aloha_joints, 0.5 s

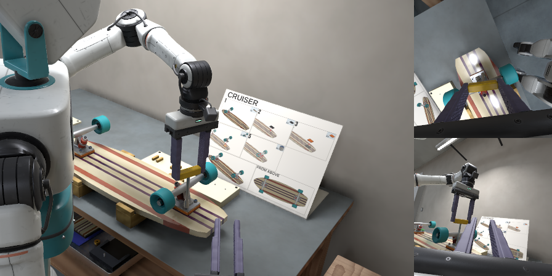R joints 1 28 2 89 -39 75 -94, 449 -179 190, 28 88 37, 95 -30 0, 30. L joints 115 20 -106 99 -68 80 3, 425 47 196, 0 0 -100, -94 -33 0, 68. Torso joints 392. Base. Camera 151 -827 748, 30 84 -44, 95 -30 8
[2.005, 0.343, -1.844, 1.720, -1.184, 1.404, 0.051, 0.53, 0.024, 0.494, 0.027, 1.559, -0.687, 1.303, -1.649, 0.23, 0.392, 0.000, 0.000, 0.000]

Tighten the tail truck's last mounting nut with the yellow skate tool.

[1.967, 0.352, -1.811, 1.720, -1.215, 1.425, -0.291, 0.45, 0.023, 0.494, 0.027, 1.559, -0.687, 1.303, -1.649, 0.23, 0.392, 0.000, 0.000, 0.000]
